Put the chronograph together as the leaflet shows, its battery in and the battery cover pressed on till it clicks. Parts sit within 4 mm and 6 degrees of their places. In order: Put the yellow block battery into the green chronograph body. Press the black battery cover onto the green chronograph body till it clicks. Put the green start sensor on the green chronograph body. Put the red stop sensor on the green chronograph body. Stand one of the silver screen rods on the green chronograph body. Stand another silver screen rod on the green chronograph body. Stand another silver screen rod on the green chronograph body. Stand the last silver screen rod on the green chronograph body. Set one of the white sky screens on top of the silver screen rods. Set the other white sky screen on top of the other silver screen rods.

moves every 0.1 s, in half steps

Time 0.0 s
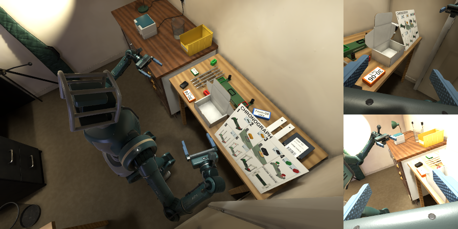C560 R500686317470520593595504530110e472730243 L444703441579524443441502419110e343730446

hold
R500496500 L500496500
R500484500e500484500 L500486500e500484500
R500470500e500468500 L500470500e500468500
R500456500e500456500 L500456500e500456500
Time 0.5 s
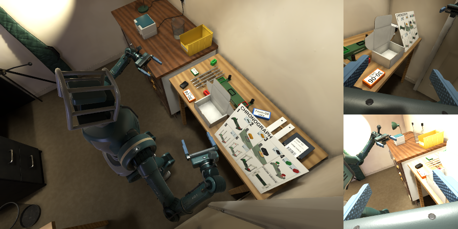C560 R500681317470520593595504530110e472727243 L444699441579524443441502419110e343727446

R500448500e504452500 L500448500e502452504
R500446500e506450499 L500448500e502452504
R500454500e503456499 L500454500e502456501
R500460500e500460500 L500458500e500458500
R500462500e499460502 L500458500e500460500
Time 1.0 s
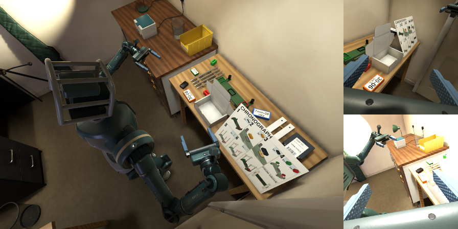C560 R500669317470520593595504530110e473715243 L444686441579524443441502419110e344715447

R500458500e500458500 L500458500e500460500
R500460500e498460499 L500460500e500460500
R500460500e500460500 L500462500e500460500
R500462500e499462502 L500462500e498460499
R500466500e494462501 L500466500e498462496
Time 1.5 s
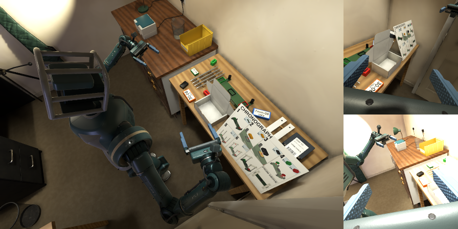C560 R500659317470520593595504530110e473704243 L444677441579524443441502419110e344705447

R500478500e492472502 L500476500e496470495
hold
R500498500
hold
hold
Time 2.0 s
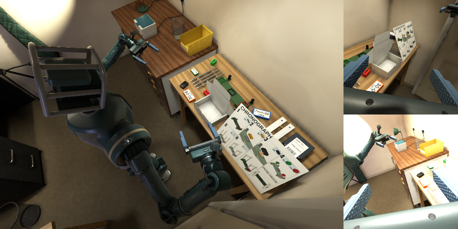C560 R500656317470520593595504530110e472701243 L444674441579524443441502419110e343701446

hold
R489524507496494507500 L495500523502492504500
R474550515490486513500 L488502549503482507500
R463574522485480517500 L482504574505474510500
R458586526485478521500 L479506586506468513500
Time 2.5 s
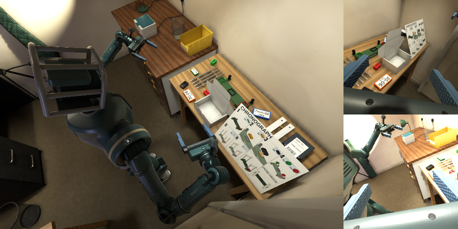C560 R495668320458524588591515539110e469703243 L441675452584531455452502412110e339698447

R464586527490480527500 L479504595505464515500
R478574528497484531500e478514501 L478504597504464517500
R494556529508490533500 L476504596504466517500
R504540528514496535500 L478504592502466515500
R511530528517500534500 L479506579502470513500
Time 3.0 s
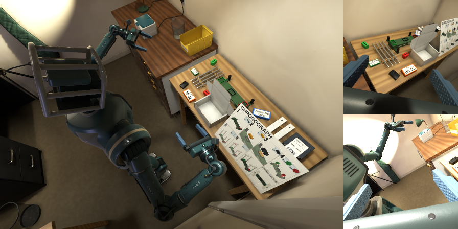C560 R491683328444505583578538550110e464708245 L435676477588544484482500402110e332688449

R514528527515502533500 L484504560501476510500
R515530526516502536500 L491502534
R514530523516502536500 L497500512
R506534520514500535500
R498538518513498536500
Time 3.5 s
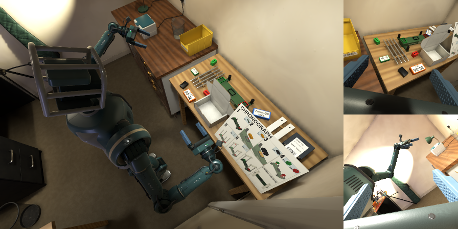C560 R494691334448476582564553556110e460716252 L434676483588547491489500401110e331686450

R486544515513496536500
R476550511510494537500
R471552508508492536500 L500500500500498500500
R465550507510490537500
R457548501511490535500
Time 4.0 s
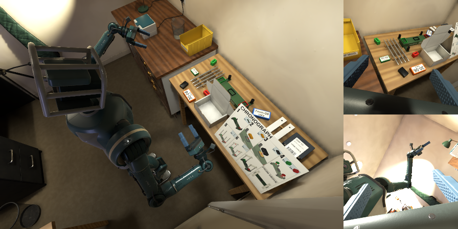C560 R488704336455451575539565566110e449723257 L434676483588547491490500400110e331686450

R446546492511490535500
R430540480512490533500
R416536472514490535500
R409534469514488535500
R409534469514488535500
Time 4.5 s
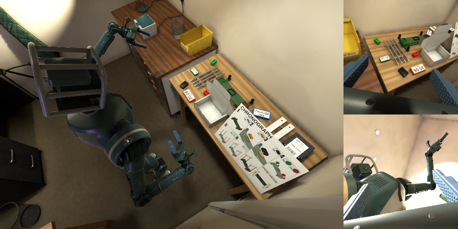C560 R468714330468430564512564576110e430724258 L434676483588547491490500400110e331686450

R410534467514488535500
R412534467514490535500
R424530471511490528500
R443522479509492520500
R467512489505496510500
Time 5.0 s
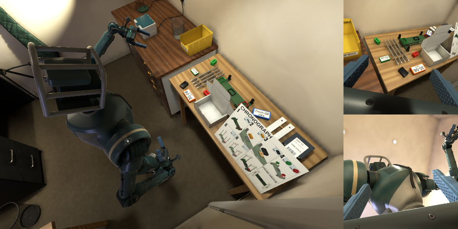C560 R449722323483418554490556582110e414720257 L434676483588547491490500400110e331686450

R489504495502498504500
R500500500
hold
hold
hold
B501501497
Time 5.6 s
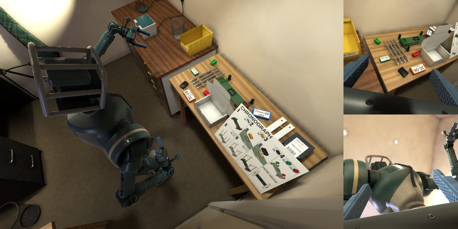C560 R448722323483417554490556582110e413720257 L434676483588547491490500400110e331686450

R500500500 B506503489
B513506476
B520509463
B526512452
B532514442
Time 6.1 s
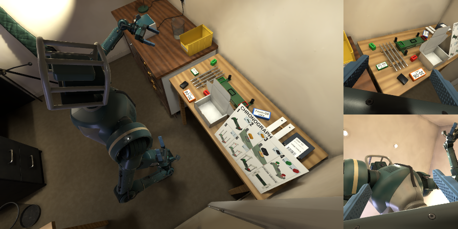C560 R450722325488418555498556583110e409720263 L452676486587547483481500402110e346686463

B537516434
B540517427
B542517423
B543518420
B544518420
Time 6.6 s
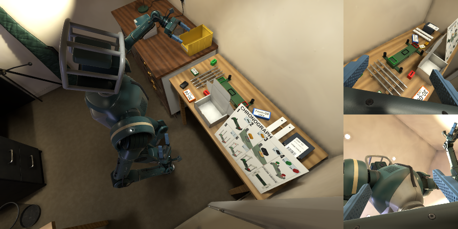C560 R456722329501418557518556581110e401720280 L495676485580547463458500409110e393686489

B543518422
B540516427
B536515433
B532514441
B526512451
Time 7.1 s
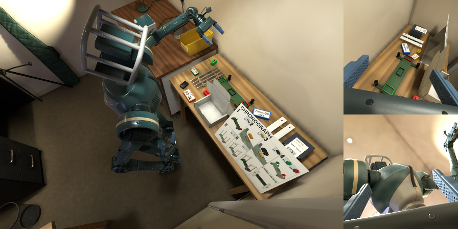C560 R465722331518418554540556573110e398720298 L547676469566547441434500425110e444686502

B520509463
B513506475
B507503487
hold
hold
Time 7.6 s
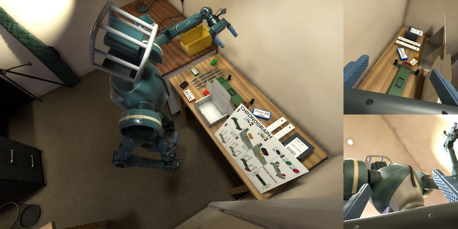C560 R467722331522418552546556569110e398720304 L560676462561547436428500431110e460686504

hold
hold
hold
L499478496505494505460
L499452490510488511460
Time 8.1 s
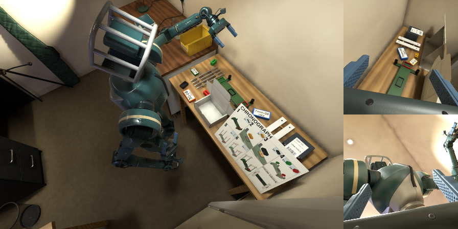C560 R467722331522418552546556569110e398720304 L560675462561548438429499430105e461684504

L498428486512480514460
L499424478515476518460
L495446456515476520460
L492478434515476520463
L493514438513478518500
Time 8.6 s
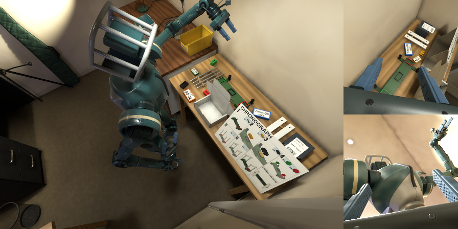C560 R467722331522417552546556569110e398720304 L559661453563565458445500417060e473674502

L495532456510482513500
L497528478503490508500
hold
hold
hold
hold
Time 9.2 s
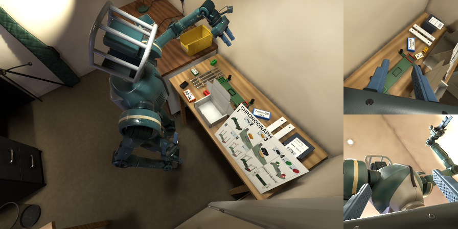C560 R467722331522418552546556569110e398720304 L558665447562570466452500412041e477674500

B502500493
B505499479
B509499464
L504502497 B513499450
B517499439
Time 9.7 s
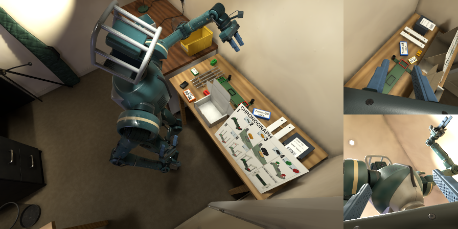C560 R466722327528418549553556564110e395720307 L570665432558570459442500419041e492674495

B519498431
B520498426
B520498425
B519498426
B518498431
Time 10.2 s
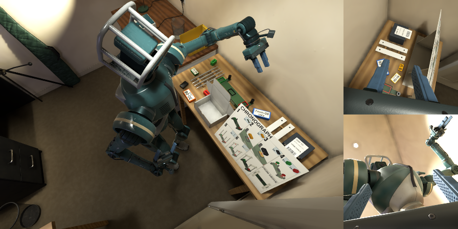C560 R462722317540418540568556547110e388720317 L590665391545571445423500437041e531674473

B516498439
B513498450
B510499463
B506500477
hold
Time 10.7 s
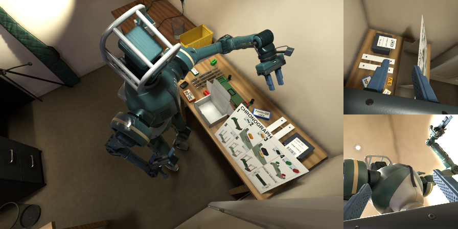C560 R458722312545418534574556537110e385720323 L596665367536571439414500449041e552674454

hold
hold
hold
hold
L508520501507498497500
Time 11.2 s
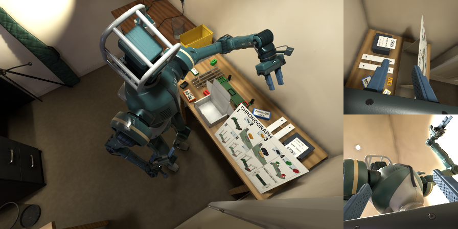C560 R458722312545418534574556537110e384720324 L596665367537571439414500448041e552674454

L516542500517494492500
L523564500526490487500
L528572500530488483500
L529574505531488481500
L530572512529488479500
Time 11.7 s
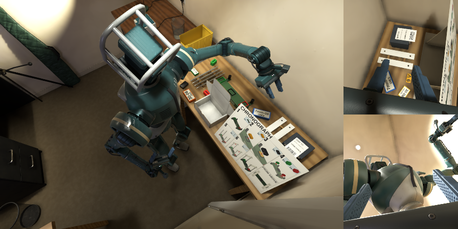C560 R458722312545418534574556537110e385720324 L602682368551576461421525444041e552676452

L530560525526488474500
L530550535522488472500
L527558540516494472500
L522574537508502475500
L508594519500510487500
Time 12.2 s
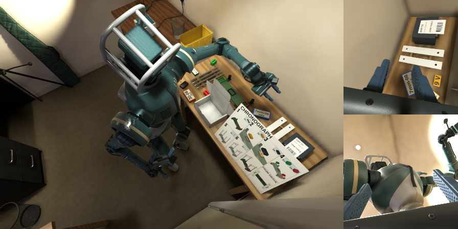C560 R458722312545418534574556537110e385720324 L608697376569568475432549445041e547680458

L493604501491516502500
L479608486483514514500
L472604481478510523500
L468604477476508527500
L467602475474508528500
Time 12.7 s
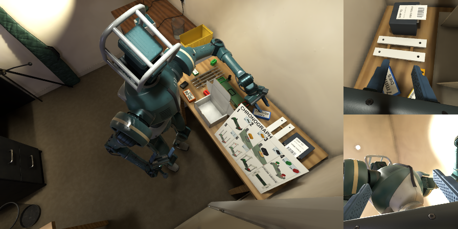C560 R458722312545418534574556537110e384720324 L602727372555571455420528447041e540685464

L466600474474508528500
L467596475476506527500
L472582478480506523500e493520495
L479564483484504518500
L488534492490502510500
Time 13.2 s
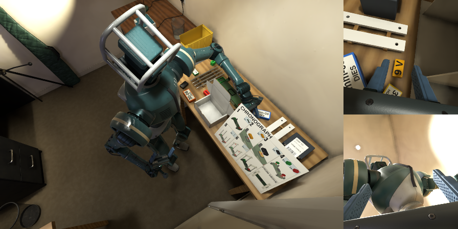C560 R458722312545418534574556537110e384720324 L595749367537571440414501448041e538692463

hold
L500500500
hold
L502504499
L505520491
L511540481
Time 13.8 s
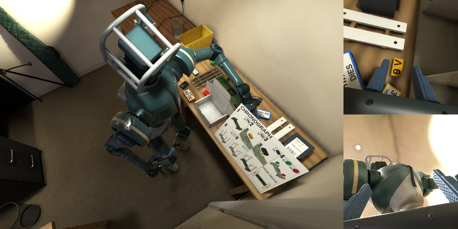C560 R458722312545418534574556537110e385720324 L595751366537571440414500448041e538693462

L515554477
L515560477
L510552484
L507542492
L503530497
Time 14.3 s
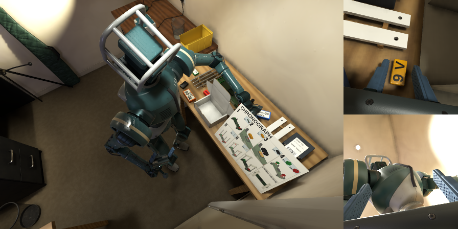C560 R458722312545418534574556537110e385720324 L598764362536571439414500449041e538701454

L502520499
L500510500
hold
hold
hold
L500498500
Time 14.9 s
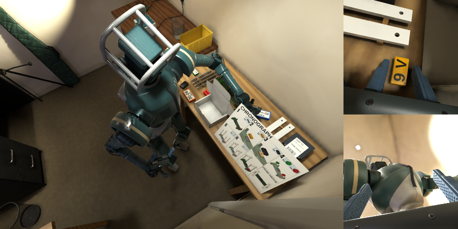C560 R458722312545418534574556537110e385720324 L598767361536571440414500449041e538702452

L500496500498498501500
hold
L500498500500498500500
L500500500
hold
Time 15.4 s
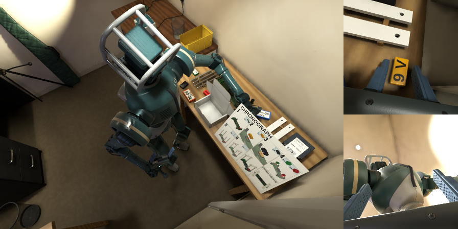C560 R458722312545418534574556537110e385720324 L598766361537571440415500447041e538702453

hold
hold
L500500500500500500460
hold
hold
hold
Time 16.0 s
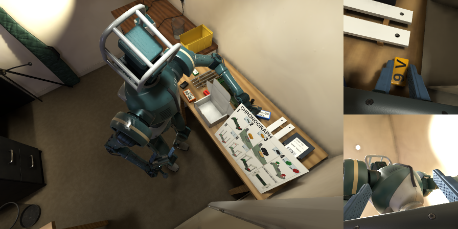C560 R458722312545418534574556537110e385720324 L598766361537571440415500447025e538702453

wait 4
E507500
E528500
E559500
E593500
E622500
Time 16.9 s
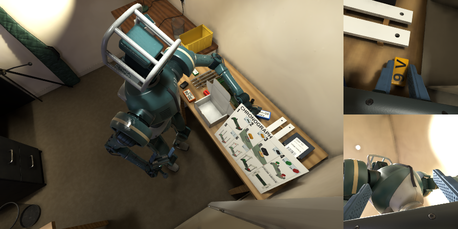C560 R458722312545418534574556537110e385720324 L598766361537571440415500447025e538702453

E642500
E651500
E648500
E632500
E605500
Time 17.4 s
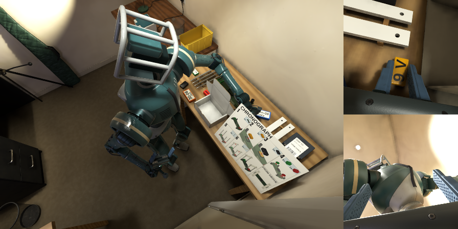C560 R458722312545418534574556537110e385720324 L598766361537571440415500447025e538702453

E570500
hold
hold
hold
hold
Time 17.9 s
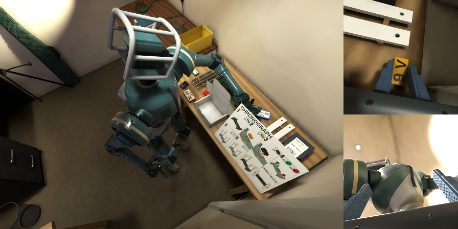C560 R458722312545418534574556537110e385720324 L598766361537571440415500447025e538702453

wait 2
L500498500
L500486500
L499470502
L499450506
L499438518
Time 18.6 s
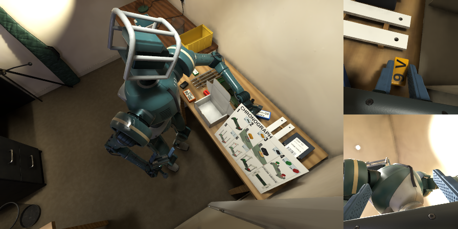C560 R458722312545418534574556537110e385720324 L598761362537571440415500447025e538700455

L500434541
L500440562
L499442575
L500444578
L502444579
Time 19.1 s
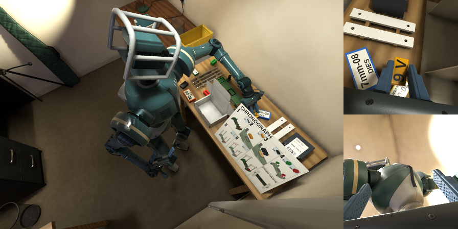C560 R458722312545418534574556537110e385720324 L598746376537571440415500447025e535685469

L501444576
L500452564
L500464548
L501480526
L501492510
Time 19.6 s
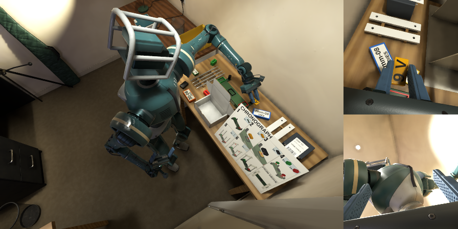C560 R458722312545418534574556537110e385720324 L598734392537571440415500447025e531670478

hold
hold
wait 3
L497502496500502500500
L494502490500504500500
L492502482500506500500
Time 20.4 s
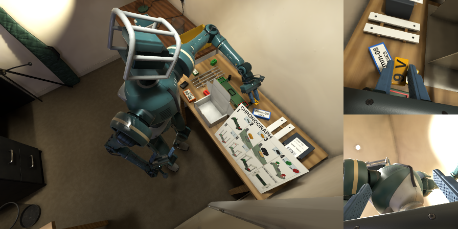C560 R458722312545418534574556537110e385720324 L598734392536571439414500448025e531670478

L489502475500508500500
L484504471500512500500e502528492
L481504469500514500500e498538492
L476506468500514500500e494548490
L476506468498514499500e492548491
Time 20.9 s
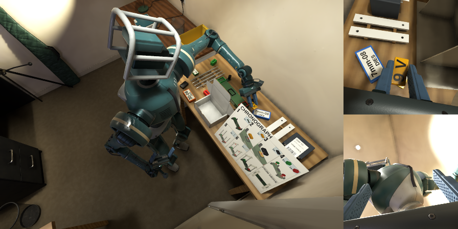C560 R458722312545418534574556537110e385720324 L594735385531571436410500456025e531678475

L474508474498512499500e487550490
L474506485500512500500e479552493
L475508500500510500500e470552497
L478512515500508500500e461548501
L481514530e452540508
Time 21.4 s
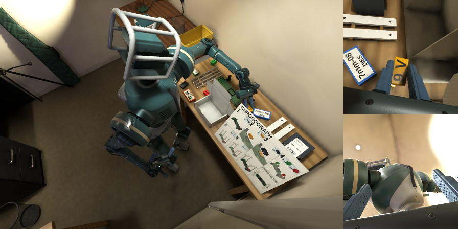C560 R458722312545418534574556537110e385720324 L587737382523571433406500467025e524691474

L482514545e447534512
L482516556500498500500e441530515
L483516566500496500500e435528514
L484516574500494500500e429526513
L482518581501492498500e423524510
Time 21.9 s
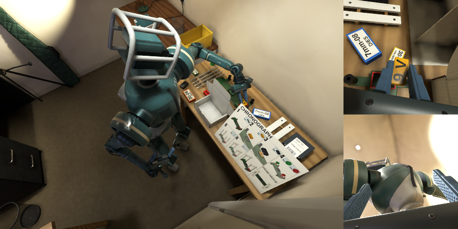C560 R458722312545418534574556537110e384720324 L582741397524570433406499465025e508699478

L477518586501492498500e420520508
L474516591500492500500e419516505
L470514593500490500500e421512502
L469510592500490500500e425508499
L467508587500492500500e432504498
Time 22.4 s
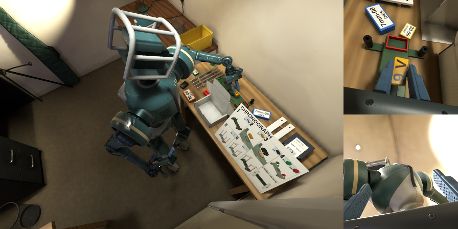C560 R458722312545418534574556537110e385720324 L575745421530570436409500458025e487703479

L468506581500494500500e442502497
L470504570500494500500e452500496
L475500557500494500500e461498496
L478500543e471496498
L486500529e482498499
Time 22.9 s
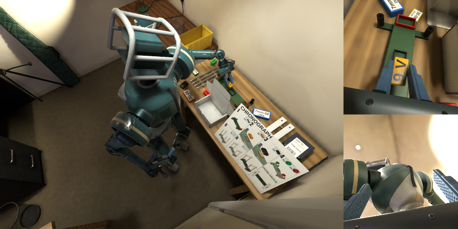C560 R458722312545418534574556537110e385720324 L568746438533570437412500453025e474703478

L495500513500498500500
hold
L500500500
hold
hold
L516510468513502493500
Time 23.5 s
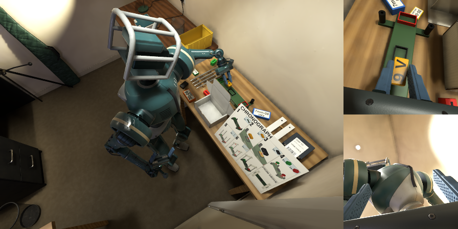C560 R458722312545418534574556537110e384720324 L567746440534571438412501452025e473703478

L531522437525504489500
L530530439523502488500
L519530462514502492500
L507520483506500494500
L503508495
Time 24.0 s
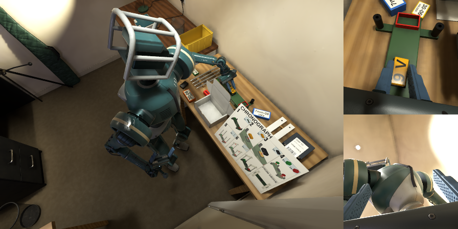C560 R458722312545418534574556537110e384720324 L572753429539576448412515455025e479704478

L499502497500500500500
hold
hold
L501498503
L503500504
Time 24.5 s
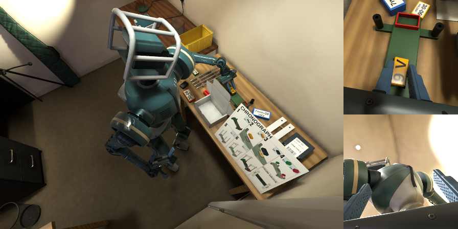C560 R458722312545418534574556537110e384720324 L572752429539576448412514455025e479704478

L501506503
L500510500
L498508495
L498502492
L498500495493500505500
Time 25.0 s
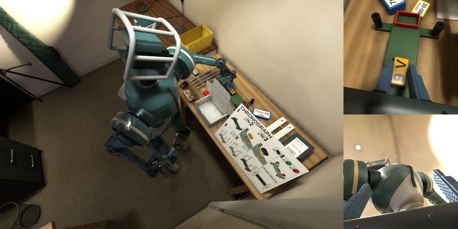C560 R458722312545418534574556537110e384720324 L572754428539576448412514455025e479705477

L500502500485500510500
L502504501481500513500
L502504501482500511500
L502506501489500508500
L502508501
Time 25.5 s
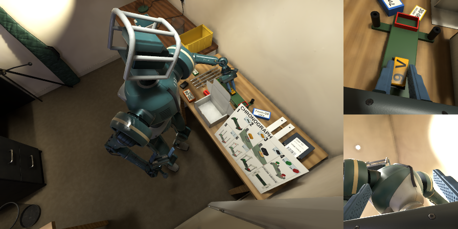C560 R458722312545418534574556537110e384720324 L573755429532572438411501454025e482706477

hold
hold
hold
L501514503
L501520503
L501524503
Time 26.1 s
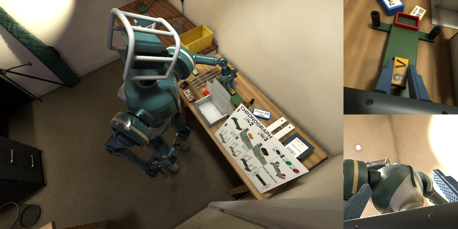C560 R458722312545417534574556537110e384720324 L573755429533571438411501454025e482706476

L499526502
L499532502
L499534502
hold
hold
L499518502
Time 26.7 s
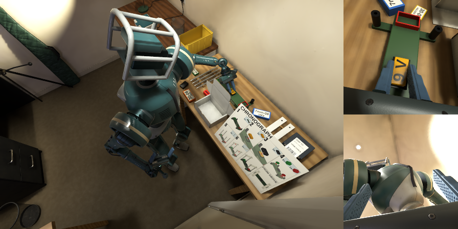C560 R458722312545417534574556537110e385720324 L573756429534570437411501454025e482707476

L497508501
L497500501
L497492501
L497490501
L500490500
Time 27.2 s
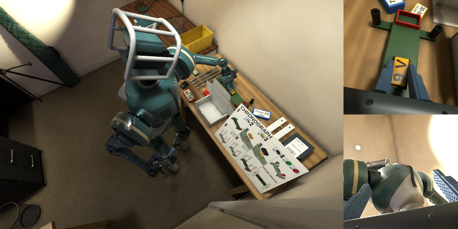C560 R458722312545418534574556537110e384720324 L573757429532572439411500454025e482706476

hold
hold
hold
L500492500499500497517
hold
